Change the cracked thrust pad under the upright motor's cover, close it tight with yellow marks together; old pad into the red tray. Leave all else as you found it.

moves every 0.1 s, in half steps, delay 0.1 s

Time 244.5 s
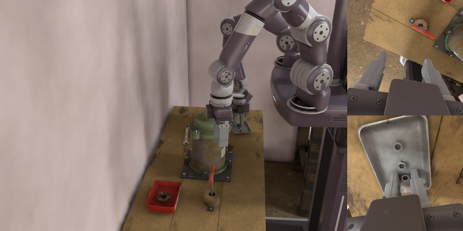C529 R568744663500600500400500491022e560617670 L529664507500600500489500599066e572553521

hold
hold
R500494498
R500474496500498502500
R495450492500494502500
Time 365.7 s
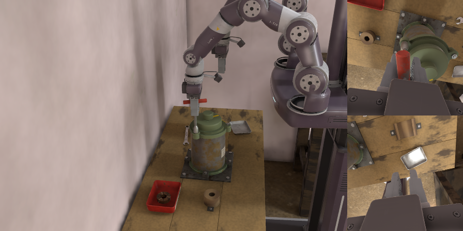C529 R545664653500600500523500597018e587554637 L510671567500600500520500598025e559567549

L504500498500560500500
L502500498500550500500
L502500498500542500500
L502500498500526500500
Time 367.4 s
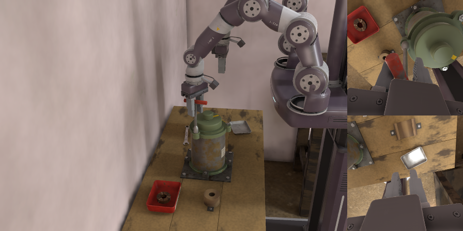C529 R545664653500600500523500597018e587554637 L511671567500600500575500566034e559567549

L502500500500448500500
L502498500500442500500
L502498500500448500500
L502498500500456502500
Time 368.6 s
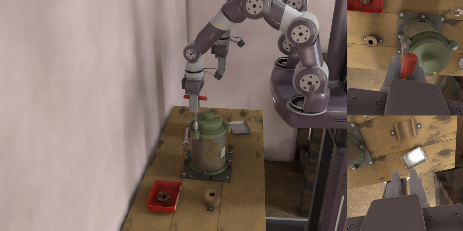C529 R545664653500600500523500597018e587554637 L511665567500600500527500596019e561565548

L500480498
hold
L502498500
hold
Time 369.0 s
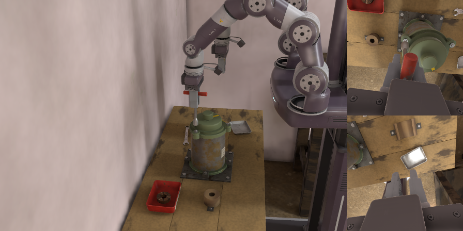C529 R545664653500600500523500597018e587554637 L510662567500600500527500596019e563563548

hold
hold
L514478503500478500500
L531460507500456500500
L547458512500438500500
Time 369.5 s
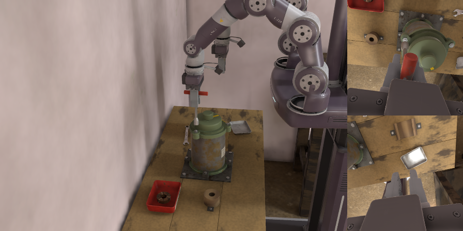C529 R545664653500600500523500597018e587554637 L512661567500600500520500598019e564562548

L559468515500424500500
L566482516500418500500
L568492518500416498500
L566502516500418498500
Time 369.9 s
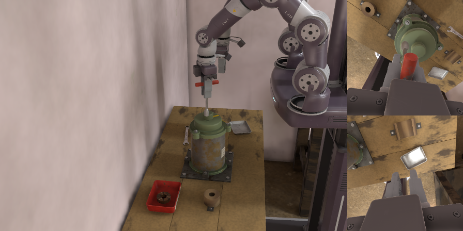C529 R545664653500600500523500597018e587554637 L523654571499600500466500594019e575556547

L563514515500418500500
L559524515500418500500
L551530514500424500500
L541530511502438500500
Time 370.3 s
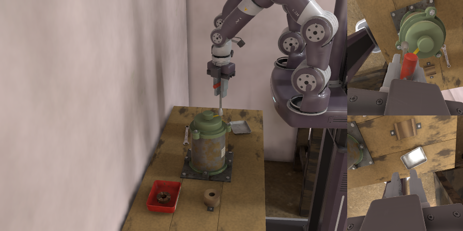C529 R545664653500600500523500597018e587554637 L537657575500600500417500556019e582554547

L529524506502454500500
L516512501500474500500e504508502
L506502499e504506498
hold
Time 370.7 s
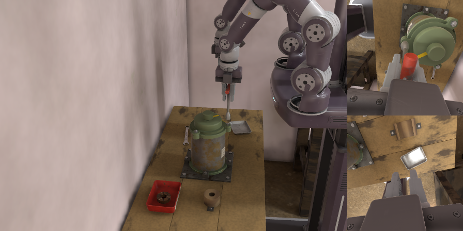C529 R545664653500600500523500597018e588554637 L543663576500600500403500523019e583555548

hold
Re488492505 L500508504e485496513
L501520510
L501522510
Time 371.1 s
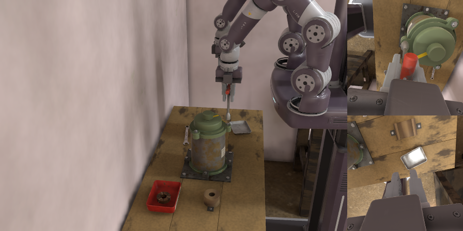C529 R545664653500600500523500597018e587554637 L543663577500600500403500523019e582555549

L502518504
L502514500
L502514498
L502514498
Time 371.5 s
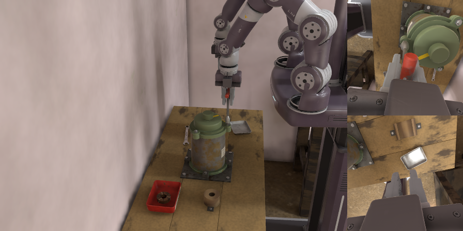C529 R545664653500600500523500597018e587553637 L543668578500600500403500523019e579557552

L504512498
L502506500
hold
hold
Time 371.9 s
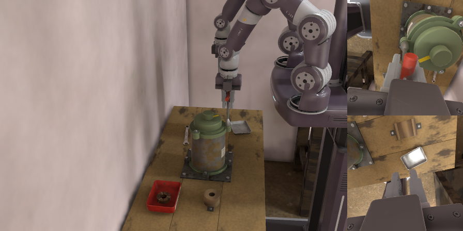C529 R545664653500600500523500597018e587553637 L543671578500600500403500523019e578558553

L502498498502546500500
L502498498502590500500
L502498500500604500500
L502498500498606498500
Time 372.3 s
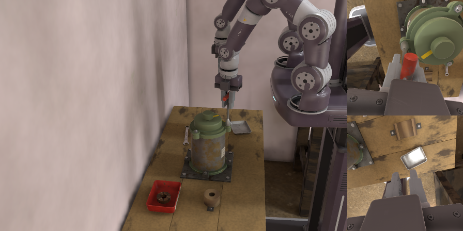C529 R545664653500600500523500597018e587553637 L543671578500600501416499554019e578558553

L502498498500604498500
L504498498500606500500
L504498498500606500500
L502498498500604498500
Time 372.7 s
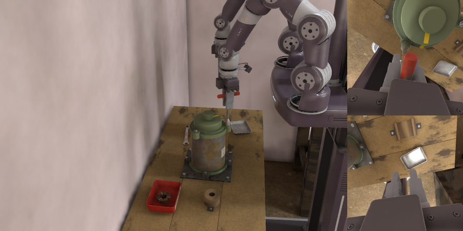C529 R545664653500600500523500597018e587553637 L543671579500600500482500598019e578558553

L502498498500606498500
L502498500500606500500
L504498500500598500500
L504498498500594500500
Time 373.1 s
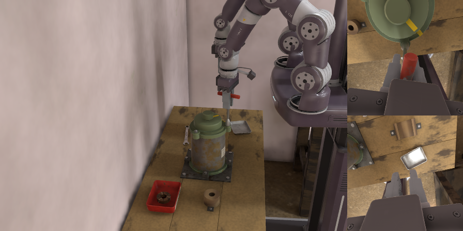C529 R545664653500600500523500597018e587553637 L543671579500600500557500582019e577558553

L502498498500586500500
L502498500500578500500
L502498500500568500500
L502498498500562500500
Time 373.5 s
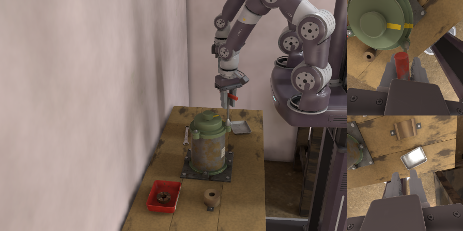C529 R545664653500600500523500597018e587553637 L543671579500600500595500532026e577558554

L502498498500552500500
L502498498500544500500
L502498500500528500500
L502498500500514500500
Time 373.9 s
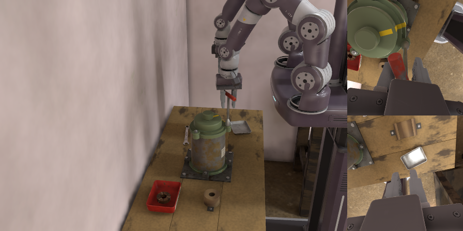C529 R545664653500600500523500597018e587553637 L544671579500600500600500496031e577558554

hold
hold
L502498498500480500500
L502498498500454502500
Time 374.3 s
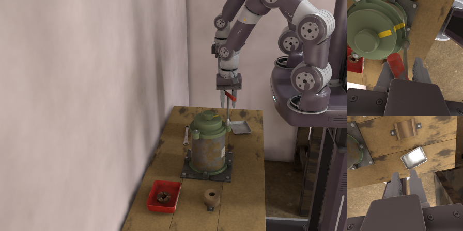C529 R545664653500600500523500597018e587553637 L544671579500600500600500493032e577558554

L502498500500448502500
L502498500500452500500
L502498498502462500500
L502498498502470500500
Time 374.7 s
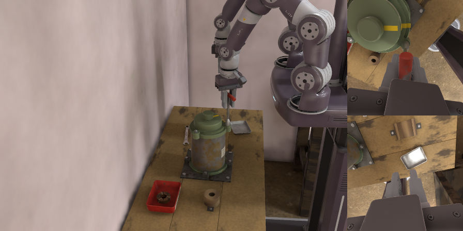C529 R545664653500600500523500597018e587553637 L543671579500600499595500531021e577558554

L502498498500484500500
hold
L502498500500500500500
L502498500500498500500
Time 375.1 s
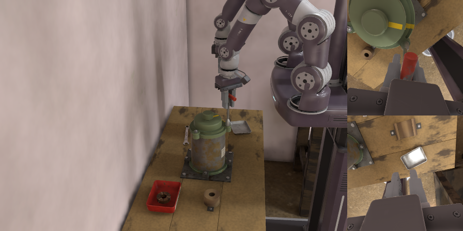C529 R545664653500600500523500597018e587553637 L543671579500600500590500544019e577558554

hold
hold
L502478498
L502460498
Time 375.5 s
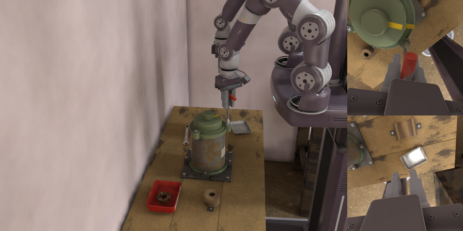C529 R545664653500600500523500597018e587553637 L543671579500600500589500545019e577558554

L502458498
L504466498
L502478500
hold
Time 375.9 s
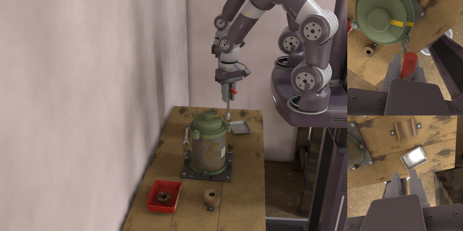C529 R545664653500600500523500597018e587553637 L544663579500600500589500545019e582554550

hold
L502500498500498500500
hold
hold
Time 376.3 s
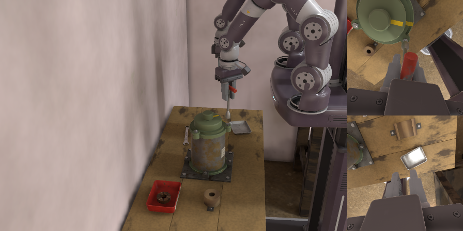C529 R545664653500600500523500597018e587553637 L543662579500600500589500545019e582554550

hold
hold
L494480504500472502500
L485464511500442502500
L481466516500422500500
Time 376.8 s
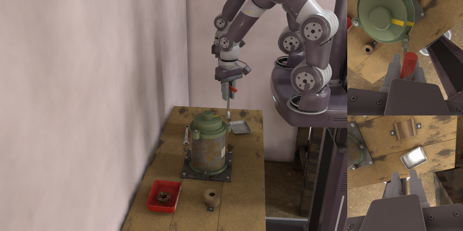C529 R545664653500600500523500597018e587553637 L543661579500600500585500553019e582554550

L478474520500410500500
L474480522500406500500
L474484522500406502500
L472490522500406502500
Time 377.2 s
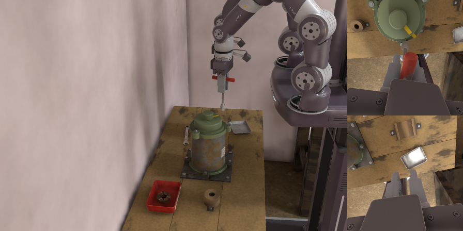C529 R545664653500600500523500597018e587553637 L538655583500600500535500594019e581553551

L472494522500404502500
L472496522500404502500
L474498522500406502500
L474502522502406502500
